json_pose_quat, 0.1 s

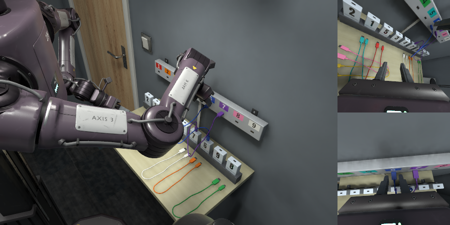R 616 114 234, 49 22 -84, 41 -91 0, 28. L 319 210 149, 76 -15 -63, 32 -76 57, 36. Base. Camera 283 -579 796, 20 75 -63, 97 -25 0
{"right": {"position": [0.616, 0.114, 0.234], "rotation": [0.058, -0.938, -0.202, -0.275], "gripper": 0.028}, "left": {"position": [0.319, 0.210, 0.149], "rotation": [0.212, 0.858, 0.278, 0.377], "gripper": 0.036}, "base": [0.000, 0.000, 0.000]}

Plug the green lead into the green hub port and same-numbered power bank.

{"right": {"position": [0.601, 0.107, 0.265], "rotation": [0.060, -0.939, -0.202, -0.271]}}
